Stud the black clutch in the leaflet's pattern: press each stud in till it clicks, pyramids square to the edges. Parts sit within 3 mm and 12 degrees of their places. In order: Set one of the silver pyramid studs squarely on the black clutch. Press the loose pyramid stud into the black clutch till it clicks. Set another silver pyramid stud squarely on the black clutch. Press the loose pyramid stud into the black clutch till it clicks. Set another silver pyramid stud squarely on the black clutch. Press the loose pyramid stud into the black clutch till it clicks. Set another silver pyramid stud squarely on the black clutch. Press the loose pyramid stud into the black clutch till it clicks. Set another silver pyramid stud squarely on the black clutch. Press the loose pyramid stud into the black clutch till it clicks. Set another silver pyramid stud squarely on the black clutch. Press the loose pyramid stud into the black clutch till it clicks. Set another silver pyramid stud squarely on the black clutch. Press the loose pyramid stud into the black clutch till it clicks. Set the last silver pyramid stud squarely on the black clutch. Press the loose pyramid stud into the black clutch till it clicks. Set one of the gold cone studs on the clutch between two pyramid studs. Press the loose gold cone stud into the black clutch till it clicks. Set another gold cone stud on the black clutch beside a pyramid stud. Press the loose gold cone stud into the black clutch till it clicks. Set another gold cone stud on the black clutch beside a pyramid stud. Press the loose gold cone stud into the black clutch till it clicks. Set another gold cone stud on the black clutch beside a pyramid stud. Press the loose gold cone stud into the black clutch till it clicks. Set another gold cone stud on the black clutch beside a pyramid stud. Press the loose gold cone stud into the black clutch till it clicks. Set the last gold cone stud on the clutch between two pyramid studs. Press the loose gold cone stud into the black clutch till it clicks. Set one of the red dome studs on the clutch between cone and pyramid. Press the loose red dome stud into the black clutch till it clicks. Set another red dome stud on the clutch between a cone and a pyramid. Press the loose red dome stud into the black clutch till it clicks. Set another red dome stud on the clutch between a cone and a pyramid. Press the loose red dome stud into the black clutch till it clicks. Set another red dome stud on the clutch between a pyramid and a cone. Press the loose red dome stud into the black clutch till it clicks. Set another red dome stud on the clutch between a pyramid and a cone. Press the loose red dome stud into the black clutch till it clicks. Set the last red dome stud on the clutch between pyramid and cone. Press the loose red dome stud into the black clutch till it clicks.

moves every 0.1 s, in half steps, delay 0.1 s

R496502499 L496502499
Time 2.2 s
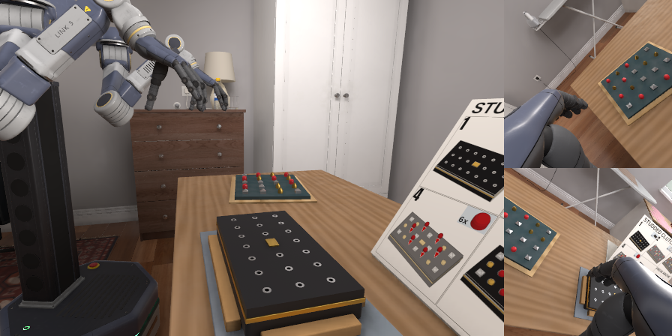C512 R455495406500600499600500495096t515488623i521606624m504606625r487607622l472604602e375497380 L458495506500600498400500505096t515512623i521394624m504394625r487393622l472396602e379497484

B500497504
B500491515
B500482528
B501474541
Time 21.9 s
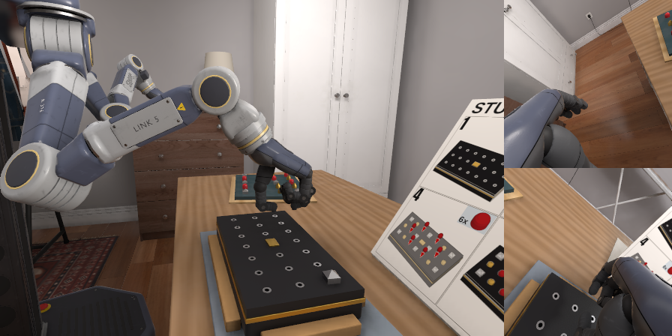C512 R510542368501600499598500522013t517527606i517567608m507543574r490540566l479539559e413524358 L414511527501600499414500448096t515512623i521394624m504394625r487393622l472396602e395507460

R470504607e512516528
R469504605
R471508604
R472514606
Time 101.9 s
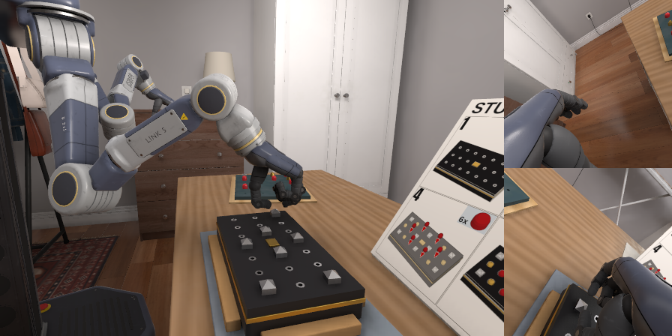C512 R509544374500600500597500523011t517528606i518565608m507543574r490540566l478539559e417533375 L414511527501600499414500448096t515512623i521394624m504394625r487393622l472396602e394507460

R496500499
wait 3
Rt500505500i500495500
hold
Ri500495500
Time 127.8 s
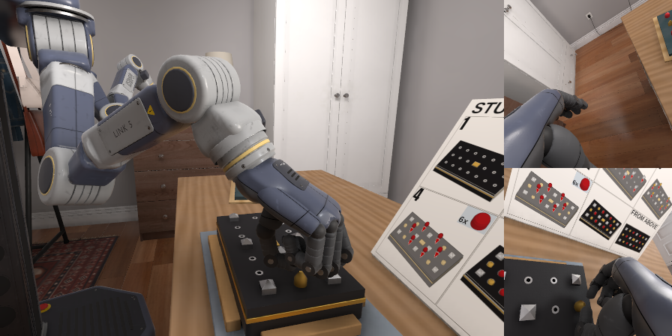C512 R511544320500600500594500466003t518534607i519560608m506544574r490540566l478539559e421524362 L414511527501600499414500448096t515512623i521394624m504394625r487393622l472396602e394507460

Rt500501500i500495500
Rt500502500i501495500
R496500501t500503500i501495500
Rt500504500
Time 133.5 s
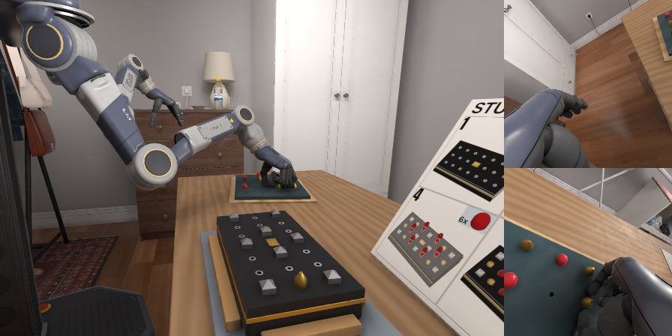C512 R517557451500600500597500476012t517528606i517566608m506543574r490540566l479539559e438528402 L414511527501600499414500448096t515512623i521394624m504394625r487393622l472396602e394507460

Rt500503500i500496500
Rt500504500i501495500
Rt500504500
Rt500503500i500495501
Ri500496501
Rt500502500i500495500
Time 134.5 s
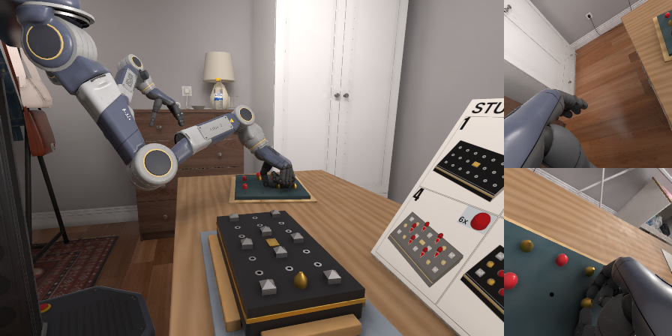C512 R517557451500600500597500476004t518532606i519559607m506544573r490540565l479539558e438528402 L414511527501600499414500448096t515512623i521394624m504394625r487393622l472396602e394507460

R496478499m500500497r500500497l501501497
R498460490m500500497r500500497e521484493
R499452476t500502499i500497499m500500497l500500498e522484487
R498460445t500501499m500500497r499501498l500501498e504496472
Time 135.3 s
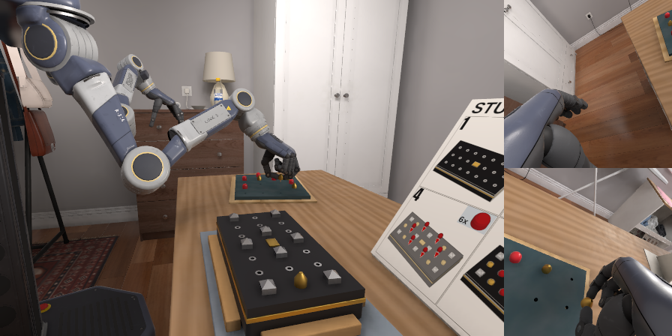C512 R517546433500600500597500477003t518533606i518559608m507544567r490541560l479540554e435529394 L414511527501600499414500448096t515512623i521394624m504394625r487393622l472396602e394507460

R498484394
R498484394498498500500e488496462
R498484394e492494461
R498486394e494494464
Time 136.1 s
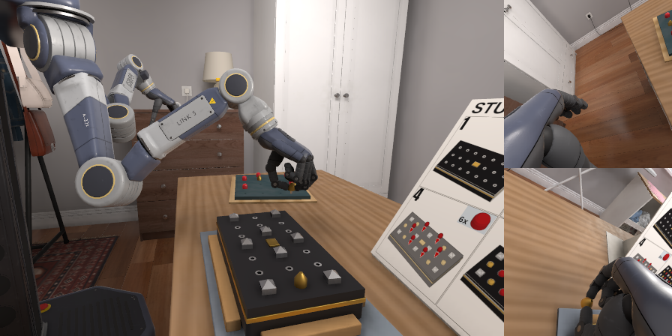C512 R518540382500600500598500479003t518533606i518559608m507544567r490541560l478541554e425530377 L414511527501600499414500448096t515512623i521394624m504394625r487393622l472396602e395507460

R497498392500498498500m500501499r500501498l501500499
R497496392m500501498e508476459
R498496394t500503499l500501499
R498498394498498500500
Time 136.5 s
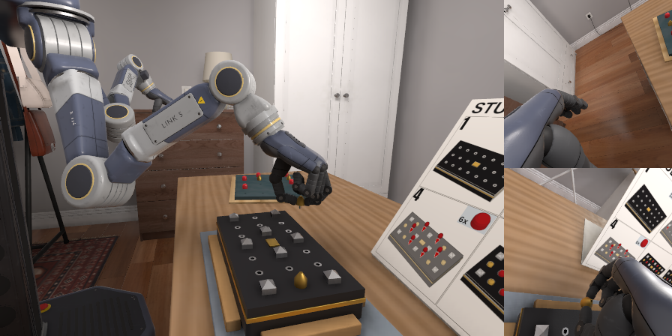C512 R518539358500600500598500480004t518533606i519559608m507545565r490542558l479541553e424527370 L414511527501600499414500448096t515512623i521394624m504394625r487393622l472396602e394507460

R499500398
R498504413
R497510431
R496512454500498498500
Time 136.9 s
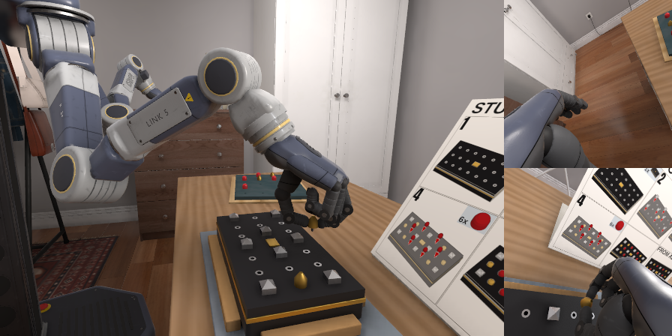C512 R518540339500600500598500481004t518533606i519559608m507545565r490542558l478541553e425523365 L414511527501600499414500448096t515512623i521394624m504394625r487393622l472396602e394507460

R496510472
R496506489t500502499
Rt499501499i500497498m500500501l501499500
Rm500499502r500499501l501499501
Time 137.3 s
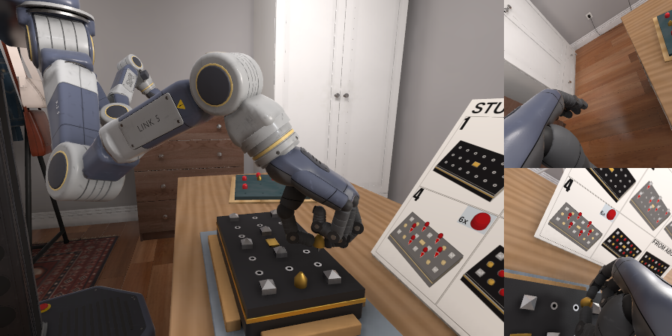C512 R518542331500600500598500482004t518533606i519559608m507545565r490542558l478541553e425522363 L414511527501600499414500448096t515512623i521394624m504394625r487393622l472396602e394507460

Rt500501499r500499502
R496500501m500500502l500500502
hold
R496504501
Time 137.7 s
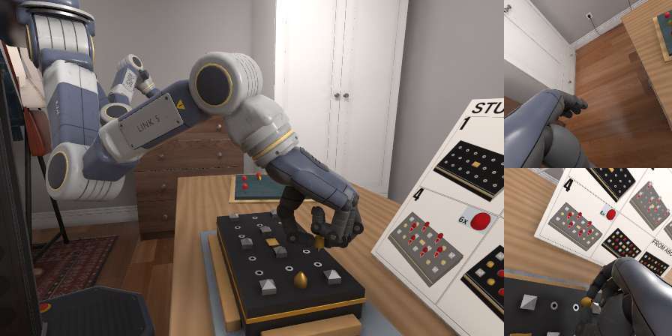C512 R518542331500600500598500482003t518533606i518559608m507544567r490541560l479541554e425522363 L414511527501600499414500448096t515512623i521394624m504394625r487393622l472396602e394507460

R498514500
R496522501
R497518503
R496512501
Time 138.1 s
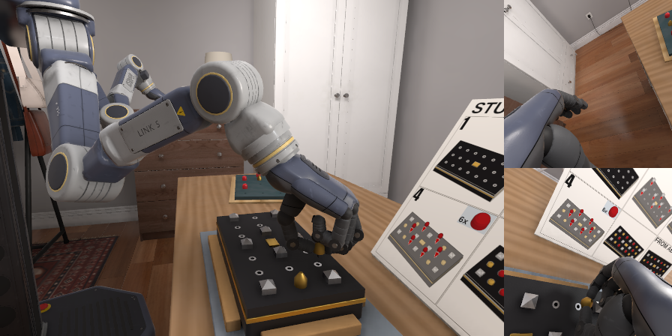C512 R518545331500600500598500482004t518533606i518559608m507544567r490541560l478541555e424523364 L414511527501600499414500448096t515512623i521394624m504394625r487393622l472396602e394507460

R496510501
R496510501
R497510503
R497506503
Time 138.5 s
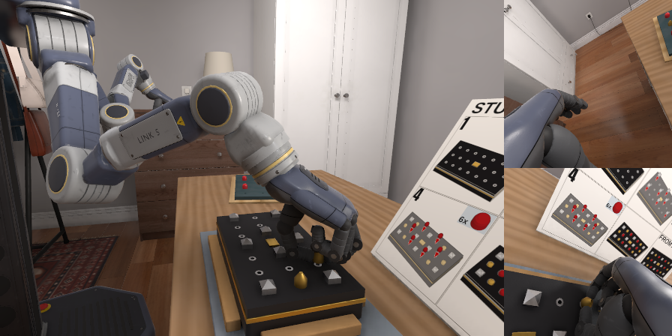C512 R518547331500600500598500482004t518533606i518559608m507544567r490541560l478541555e424524364 L414511527501600499414500448096t515512623i521394624m504394625r487393622l472396602e394507460

hold
R496500501
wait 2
Ri500499500
Rt500500501i500499500
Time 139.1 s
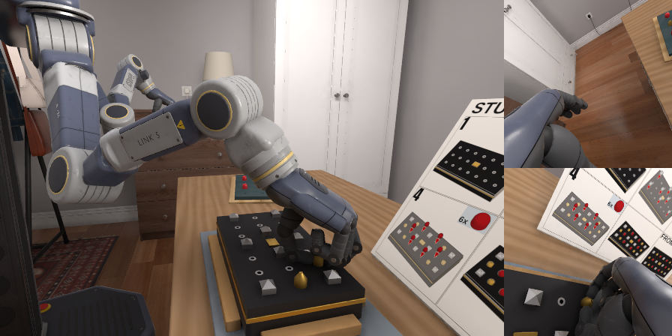C512 R518548331500600500598500482004t518533606i518559607m507544567r490541560l478541555e424524364 L414511527501600499414500448096t515512623i521394624m504394625r487393622l472396602e394507460

Rt500498500i500501500
Rt500497500i500503500
Rt500496501i500503500
Rt500497500
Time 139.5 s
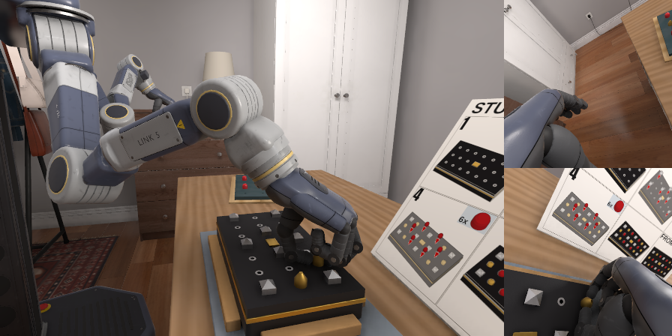C512 R518548331500600500598500482007t518531606i518561608m507544567r490541560l478541555e424524364 L414511527501600499414500448096t515512623i521394624m504394625r487393622l472396602e394507460

Rt500499500i500502500m500499503r500500502l500500502
Rm500499505r500500503l501498503
R496490501m500500505
R498472500i500501500m500500504r500500502l501499503
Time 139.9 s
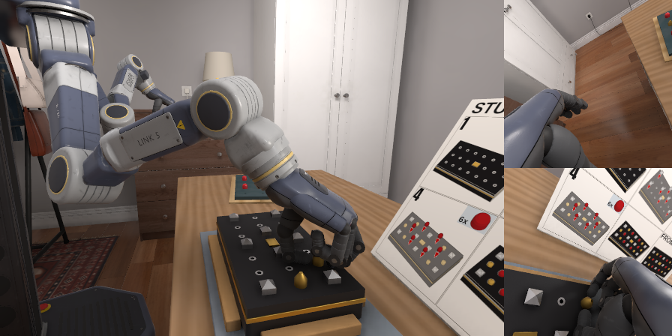C512 R518548331500600500598500482010t518529607i518563608m507543571r490541562l479540557e424524364 L414511527501600499414500448096t515512623i521394624m504394625r487393622l472396602e394507460

R498470502i499501500r500500502l500500502
R497484503
R496496501r500500502
Rr500499501
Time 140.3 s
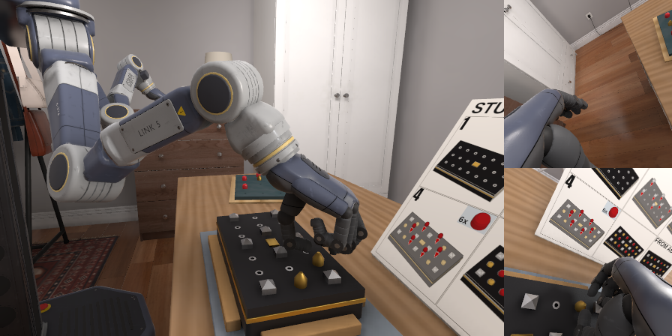C512 R518544331500600500598500482010t518529607i518564608m507543574r490541564l479539559e425523363 L414511527501600499414500448096t515512623i521394624m504394625r487393622l472396602e394507460

Rr500499501
Rt500505500i501495500
hold
Ri501495500
Ri500495500
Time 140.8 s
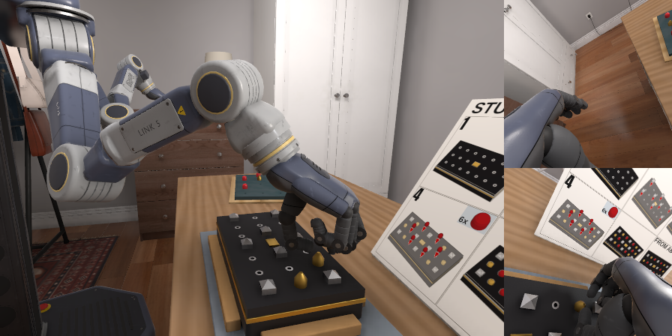C512 R519544331500600500598500482005t518532607i518561608m507543574r490540566l479539559e425523363 L414511527501600499414500448096t515512623i521394624m504394625r487393622l472396602e394507460

Rt499501500i500495500
Rt499502500i500495500
Rt500503500i501495500
Rt500503500i501495500
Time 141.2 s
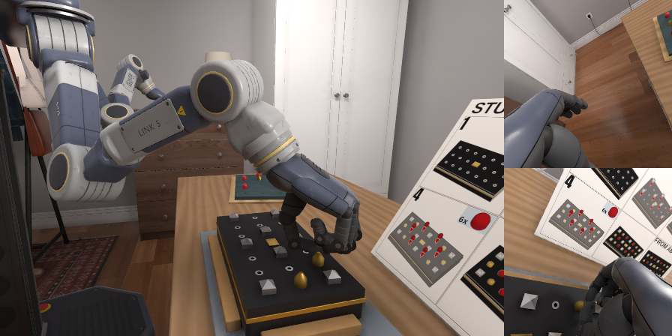C512 R519544331500600500598500482000t517535607i519555608m507543574r490540566l479539559e425523363 L414511527501600499414500448096t515512623i521394624m504394625r487393622l472396602e394507460

Rt500503500
Rt500503499
R496502501t500504499
R496510501t500505499e510488492
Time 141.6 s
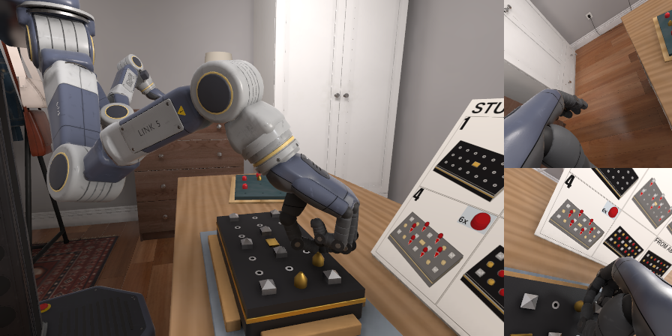C512 R519544331500600500598500482000t517539607i520551608m507543574r490540566l479539559e425523363 L414511527501600499414500448096t515512623i521394624m504394625r487393622l472396602e394507460

R496520501t500505500
R496532501t501505497i501495497
R497544503t502513491i502486491m500500497r500500498l500500498
R495552503t504521485i504479484r500500497l501500497
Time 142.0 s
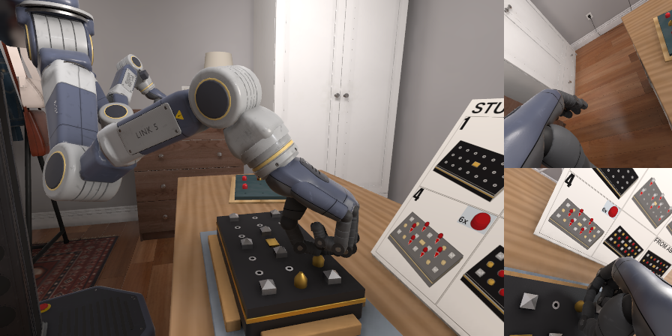C512 R519545331502600499598497482000t518540604i520551606m507543573r490540565l479539559e424523363 L413511527501600499414501448096t515512623i521394624m504394625r487393622l472396602e394507460

R495554503t504524485i504478484m500500497
Ri504479486m500500497r500500497l501501497
R495552503504500507500m500500497r500500497
Rt500500503i499501503m499500504r500500504l500500503
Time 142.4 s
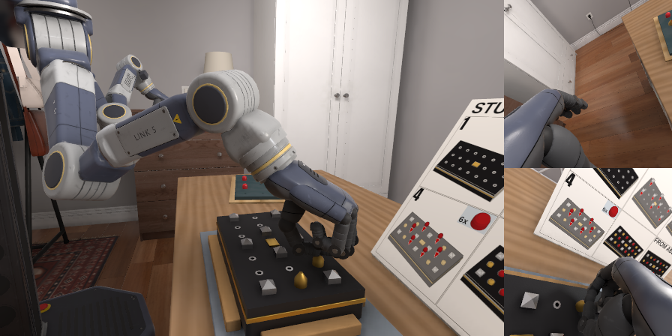C512 R519546331503600499598497482000t517539603i520550604m507543569r490540561l479540555e424523363 L413511527501600499414501448096t515512623i521394624m504394625r487393622l472396602e394507459

hold
R494536501t500490504i497514504m500500505r499501504
R496506501t500489505i497516504r499500501
R497486507t500487506
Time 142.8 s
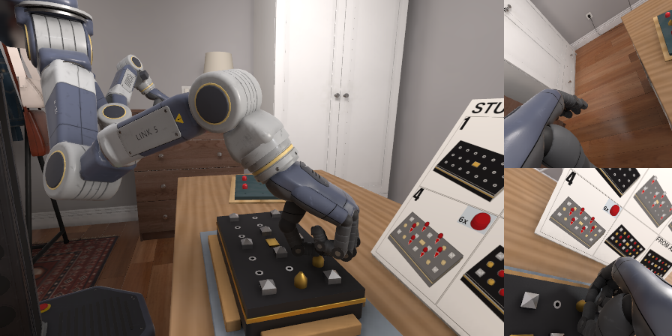C512 R519546331501600500598499482000t518537602i518559607m506543574r490540566l479539559e425522363 L414511527501600499414500448096t515512623i521394624m504394625r487393622l472396602e394507459

R496476517t500487506i499507501
R495476542t500493502i500502500
R499486574t500500499
R505496597t500503499
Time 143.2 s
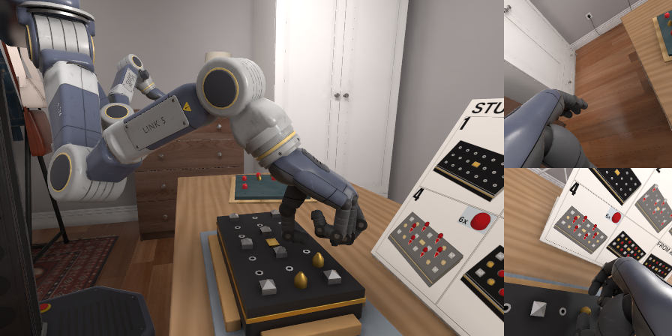C512 R519542337500600500598500482015t518525608i517566608m507543574r490540566l479539559e425523364 L414511526501600499414501448096t515512623i521394624m504394625r487393622l472396602e395507460

R506500605t500503499 L497502503
R507502609e516506525
R507500609
R505500609
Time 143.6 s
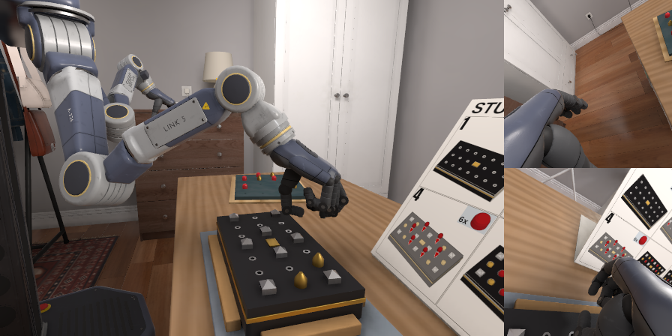C512 R522542363500600500598500482012t518528607i518566608m507543574r490540566l479539559e425528372 L414511527501600499414500448096t515512623i521394624m504394625r487393622l472396602e394507460

R505500611
R507502611
R507500609
R505502609
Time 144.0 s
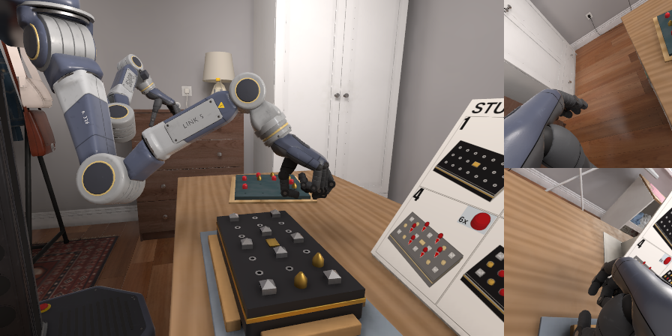C512 R524542388500600500598500482012t518528607i518566608m507543574r490540566l479539559e429529380 L414511527501600499414500448096t515512623i521394624m504394625r487393622l472396602e394507460

R505508609500498500500e536488523
R507512609
R507514607
R505514609
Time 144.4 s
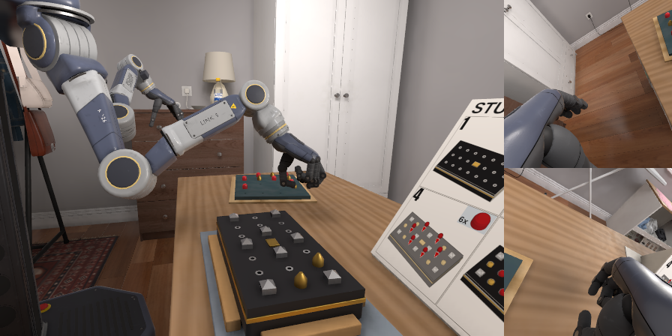C512 R526545412500600500598500483012t518528607i518566608m507543574r490540566l479539559e435528386 L414511527501600499414500448096t515512623i521394624m504394625r487393622l472396602e394507460

R505516609
R507516607
R506516605
R505516597e540472543
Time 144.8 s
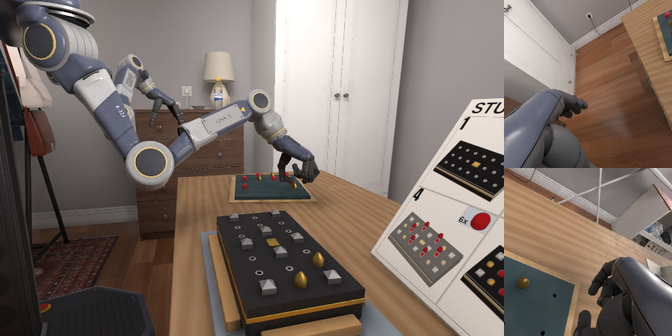C512 R528548433500600500598500483012t518528607i518566608m507543574r490540566l479539559e440526393 L414511527501600499414500448096t515512623i521394624m504394625r487393622l472396602e394507460

R502516584e535474538
R501512561
R501510541
R498506521
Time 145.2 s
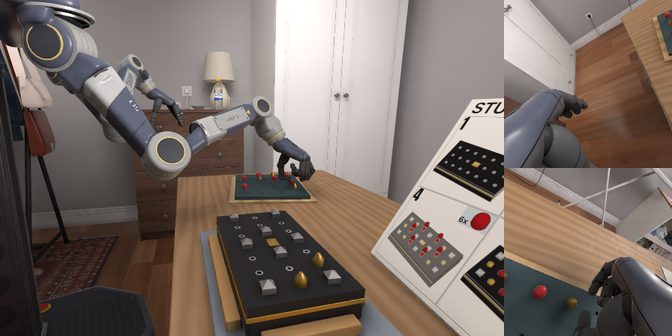C512 R530551450500600500598500483012t518528607i518566608m507543574r490540566l479539559e446522402 L414511527501600499414500448096t515512623i521394624m504394625r487393622l472396602e394507460

R497502507
hold
hold
R496514501
R497526503
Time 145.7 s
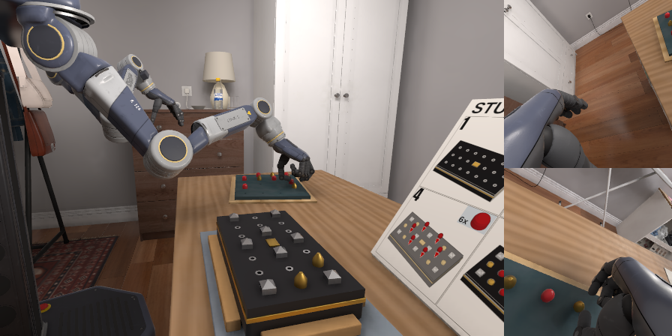C512 R530552451500600500598500483012t518528607i518566608m507543574r490540566l479539559e446521403 L414511527501600499414500448096t515512623i521394624m504394625r487393622l472396602e394507460

R494526501
R494520499
R496512499
hold
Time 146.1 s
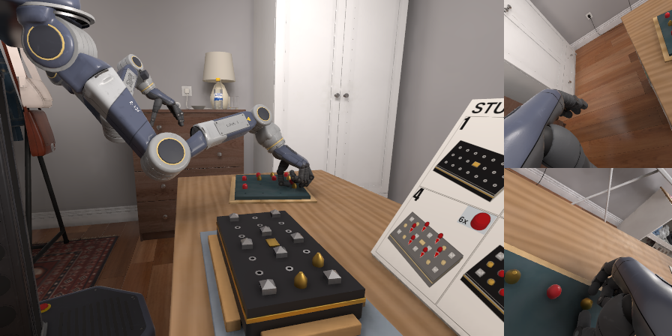C512 R530557452500600500598500483012t518528607i518566608m507543574r490540566l479539559e445523403 L414511527501600499414500448096t515512623i521394624m504394625r487393622l472396602e394507460

hold
Rt500503499i500496499m500500498r500500499l500500499
Rt500507497i501493497m500500497r500500497l500500497
Rm500500497
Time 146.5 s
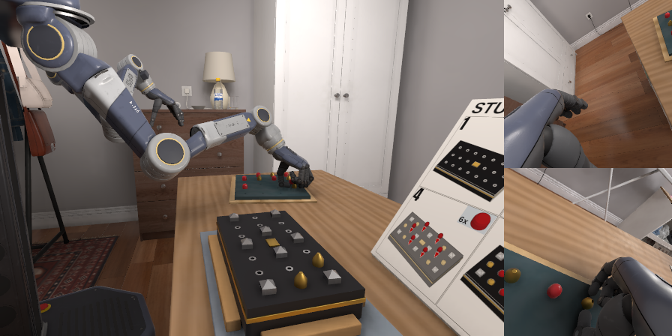C512 R530557452500600500598500483008t518531605i518563606m507543573r490540565l479539558e445523403 L414511527501600499414500448096t515512623i521394624m504394625r487393622l472396602e394507460

R496498501t500504499i500496499m500500497r500500497
R496488501t500500501i500500501m500500497r500500497l501501498
R496476499m500500497l501501498
R494462493t500501500i500498500m500500497r500500497l501501498
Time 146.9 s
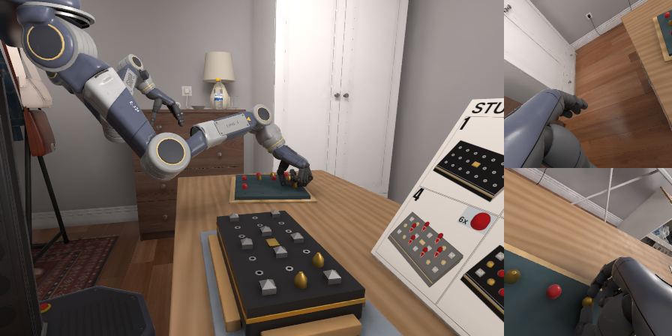C512 R530556452500600500599500483004t517533605i518561606m507543569r490540562l479540556e445522403 L414511527501600499414500448096t515512623i521394624m504394625r487393622l472396602e394507460

R491454479t500503499m500500497r500501497l500500498
R483462448i500497500m500500497l500500498
R477478419m500501498l500501498
R473486403m500501498r500501499e473516449
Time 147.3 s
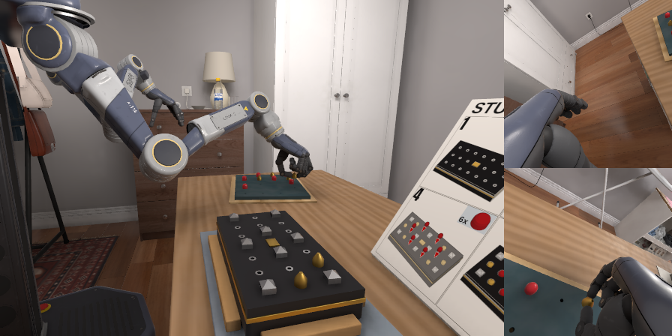C512 R527547441500600500598500483003t517534605i518560607m507544565r490541558l478541553e443524398 L414511527501600499414500448096t515512623i521394624m504394625r487393622l472396602e394507460

R472486400t501503499i501497499
R472486400r500502499
R472486400
R472486398t500503499
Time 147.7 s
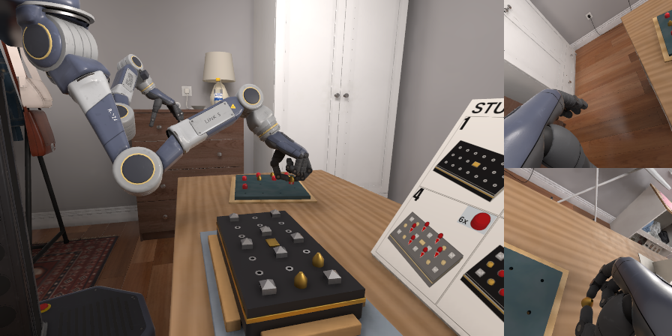C512 R522544421500600500599500483003t518534605i519560607m507544564r490542558l478541552e436528390 L414511527501600499414500448096t515512623i521394624m504394625r487393622l472396602e394507460

R472486400
R472486400
R472488398
R472492398e481500469
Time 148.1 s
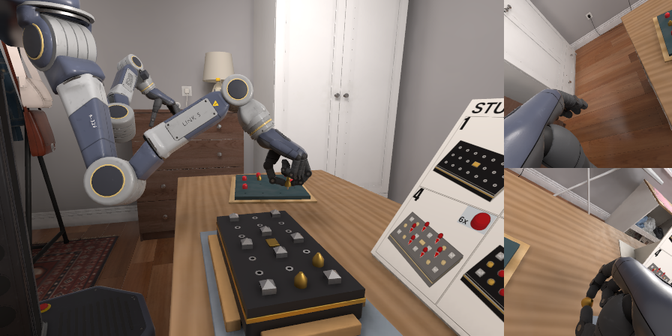C512 R516541395500600500599500483003t518534606i519560607m507544564r490543557l478541552e425532383 L414511527501600499414500448096t515512623i521394624m504394625r487393622l472396602e394507460

R472494400e483498469
R472496398e486496472
R472498398
R470498400
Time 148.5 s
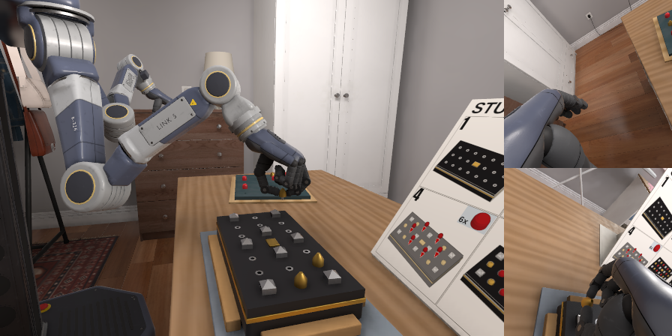C512 R510540372500600500599500483003t518534606i519560607m507544564r490543557l478541552e419533377 L414511527501600499414500448096t515512623i521394624m504394625r487393622l472396602e394507460

R472496400
R472496398
R472498398
R472500400500502500500
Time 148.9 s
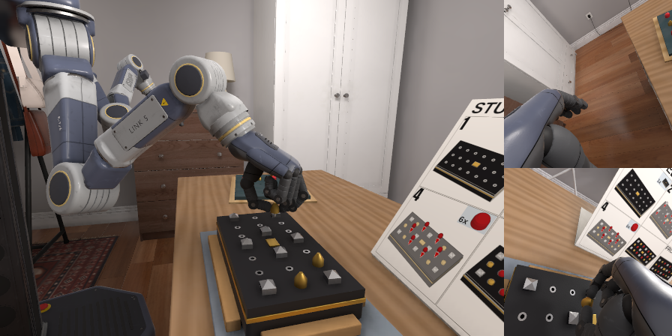C512 R505539349500600500599500483003t518534606i519560607m507544564r490543557l478541552e416531372 L414511527501600499414500448096t515512623i521394624m504394625r487393622l472396602e394507460

R473502403
R476506417
R479508433e503482469
R486510454
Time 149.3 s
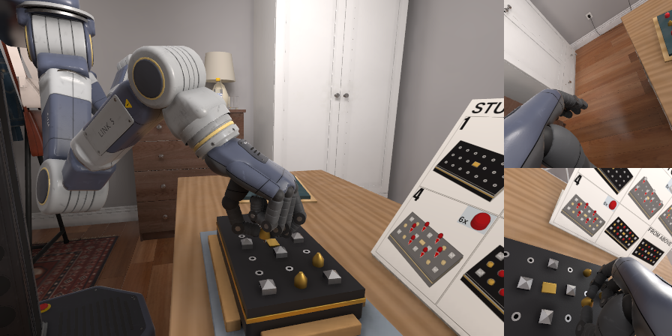C512 R500540331500600501598500482003t518534606i519560607m507544564r490543557l478541552e415529366 L414511527501600499414500448096t515512623i521394624m504394625r487393622l472396602e394507460

R490510473
R494506489
hold
hold
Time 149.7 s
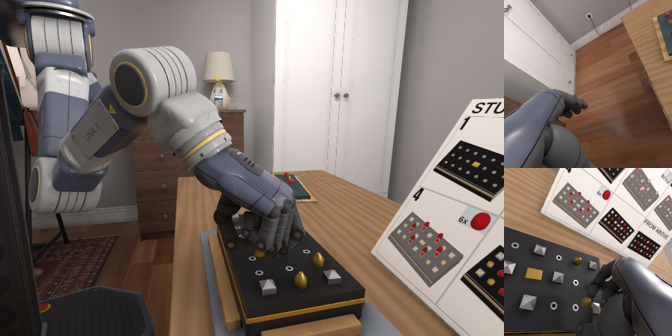C512 R499542327500600500598500482003t518534606i519560607m507544564r490543557l478541552e414528365 L414511527501600499414500448096t515512623i521394624m504394625r487393622l472396602e395507460

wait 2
Ri500496498
hold
R498500502
hold
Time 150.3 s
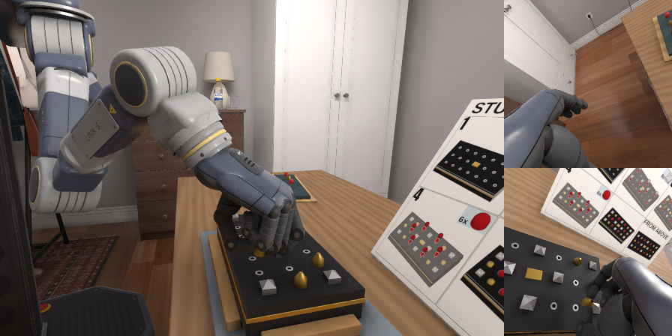C512 R499542327500600500598500482003t518534606i518560607m507544564r490543557l478541552e414528365 L414511527501600499414500448096t515512623i521394624m504394625r487393622l472396602e395507460

hold
hold
R494510501
R494520501
R496520501
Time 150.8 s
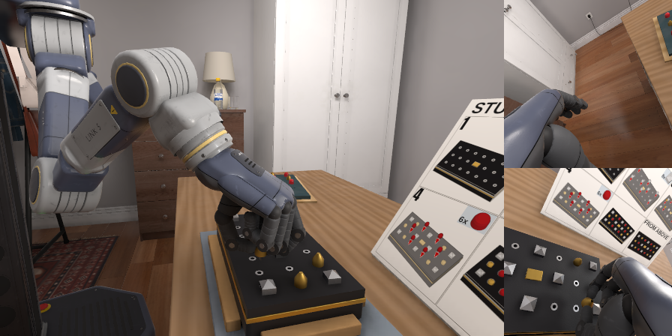C512 R499543327500600500598500482003t518534606i518560607m507544564r490543557l478541552e414529366 L414511527501600499414500448096t515512623i521394624m504394625r487393622l472396602e395507460

R498514500
R497512503
R497512503
R496510501
